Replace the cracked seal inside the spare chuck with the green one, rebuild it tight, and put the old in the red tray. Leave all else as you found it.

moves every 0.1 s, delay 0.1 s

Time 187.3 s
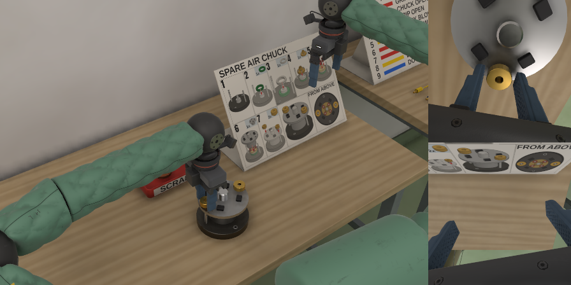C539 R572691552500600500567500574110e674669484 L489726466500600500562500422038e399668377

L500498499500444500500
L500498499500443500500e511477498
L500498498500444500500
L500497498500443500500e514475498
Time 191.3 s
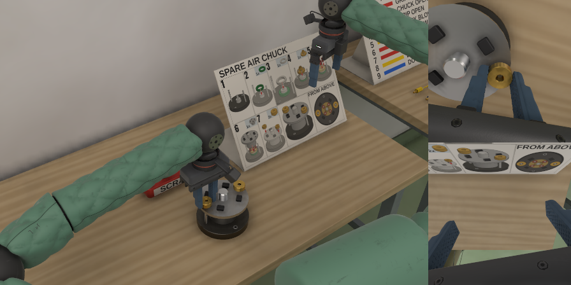C539 R572691552500600500567500574110e674669484 L489726466499600500412500452029e396687382

L501499498500543500510
L501498498500508500509
L501498498500474499500e502495501
L500499498500456499500
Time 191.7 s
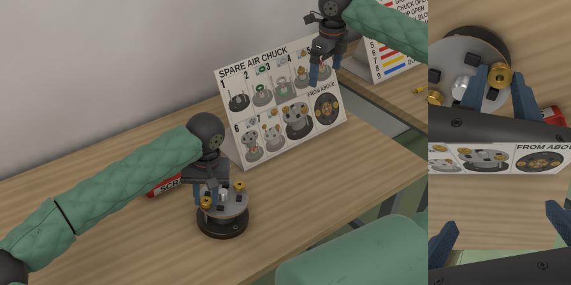C539 R572691552500600500567500574110e674669484 L489726466500600500400500500039e396691383

L500499498500449500500
L500498499500446500500e503485499
L500498499500445500500
L500498499500444500500
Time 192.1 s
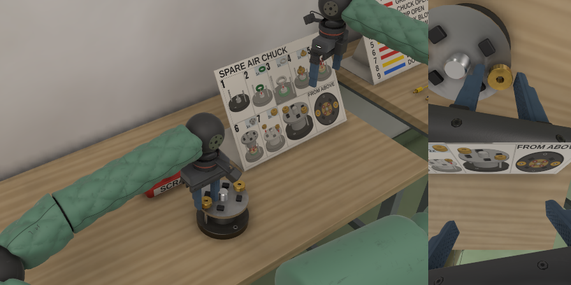C539 R572691552500600500567500574110e674669484 L489726466500600500426500433038e396685381

L500499498500444500500e505483499
L500498499500443500500
L500497498500445500500e507480499
L500498499500445500500
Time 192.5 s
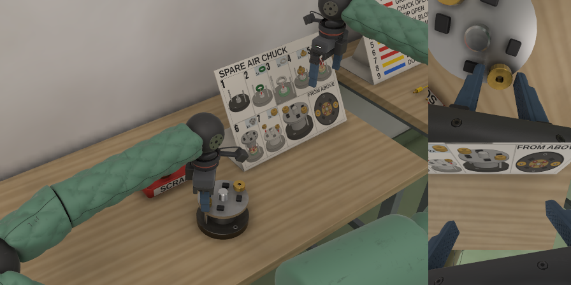C539 R572691552500600500567500574110e674669484 L489726466500600500502500400038e397676379

L500498499500443500500
L500499498500443500500e508480499
L500498498500444500500
L500498498500445500500e510478498
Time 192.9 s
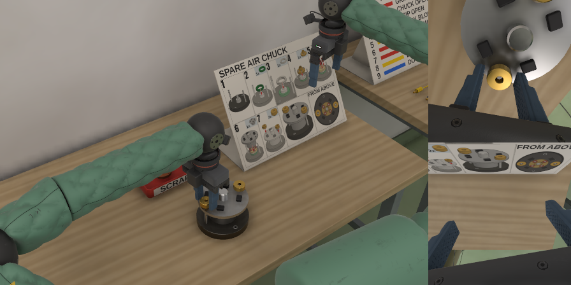C539 R572691552500600500567500574110e674669484 L489726466500600500577500436038e400666377

L500498499500444500500
L500498499500444500500e512477499
L500498499500444500500
L500498498500444500500e515475498
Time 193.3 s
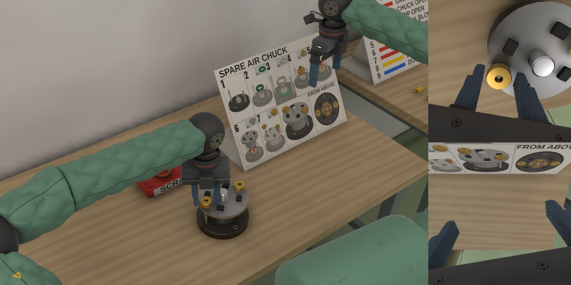C539 R572691552500600500567500574110e674669484 L489726466500600500599500515038e404655374

L500499498500442500500
L500498499501441500500e519473498
L500498499501442500500
L500498498500441500500e523471499
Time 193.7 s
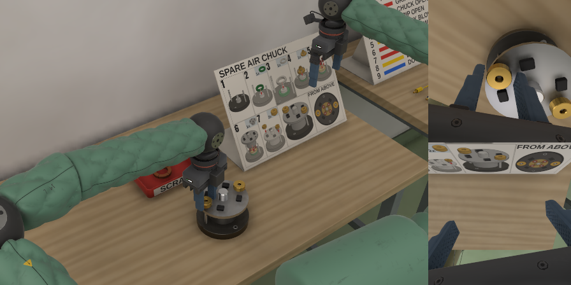C539 R572691552500600500567500574110e674669484 L489726466500600500552500585038e410642371

L500498498500441500500
L500498499500449500481e525475500
L500499499500472500500
hold
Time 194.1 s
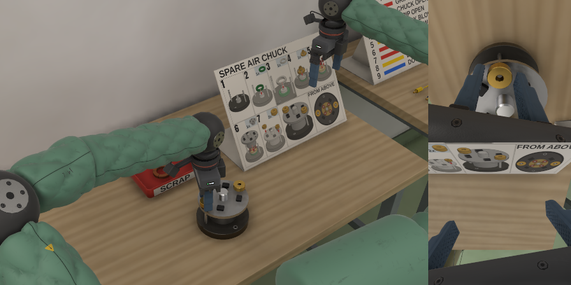C539 R572691552500600500567500574110e673669484 L489726466500600500470500595038e420629368

L499498498500499500500
hold
hold
hold
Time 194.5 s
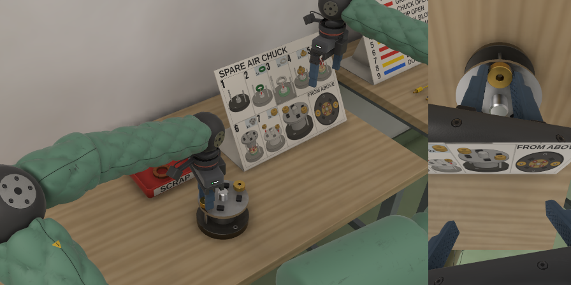C539 R572691552500600500567500574110e673668484 L489726466500600500462500593029e422627368

hold
L499499498500522500500
L499499498500544500500e479529511
L499499498500555500500
L499499499500557500500e478536513
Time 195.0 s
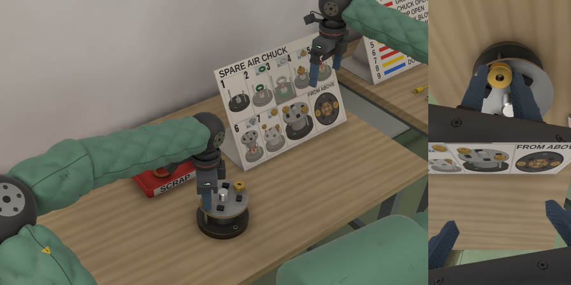C539 R572691552500600500567500574110e673668484 L489726466500600500514500599029e414636369

L499499499500559499500
L499498499500560500500e481537513
L500498499500558500500e486532513
L500499500500558500500
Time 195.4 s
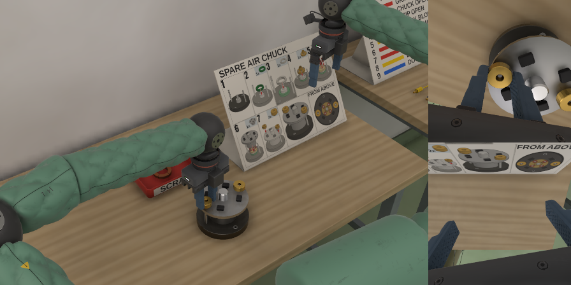C539 R572691552500600500567500574110e673668484 L489726466500600499579501561029e408647372

L500499500500557500500e489532512
L500499500500557499500
L500499500501557499500e491530510
L500499500501557499500
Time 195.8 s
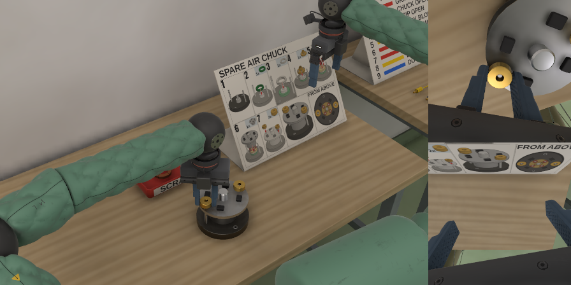C539 R572691552500600500567500574110e673669484 L489726465499600499598500480029e402659375

L501499500500557499500e493529511
L501499500500556499500
L501499500500556499500e496526510
L501499499500557499500
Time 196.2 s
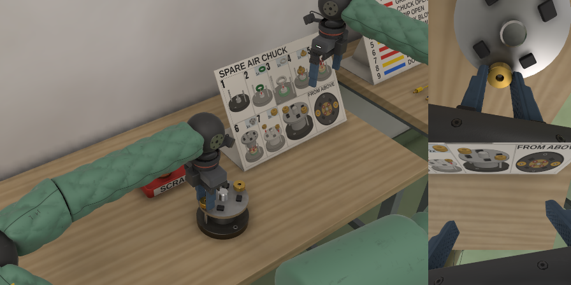C539 R572691552500600500567500574110e674669484 L489726466499600500549500413029e399669378

L501499499500557499500
L501499499500557499500e498524509
L501499499500557499500
L501499499500557500500
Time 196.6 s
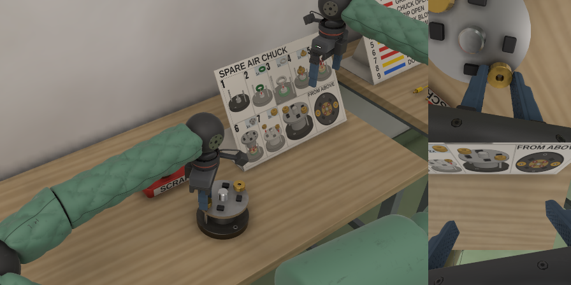C539 R572691552500600500567500574110e674669484 L489726466500600500457500410029e396681380

L501499498500556500500e500522509
L501499498500555500500
L501499498500555500500e501520508
L501499498500553500500
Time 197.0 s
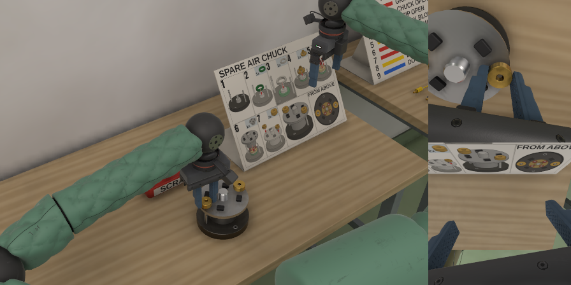C539 R572691552500600500567500574110e674669484 L489726466500600500408500462029e396687382

L501499498500542500510
L501498498500508500508e502504504
L500498498500474500500
L500498498500455500500e502490500
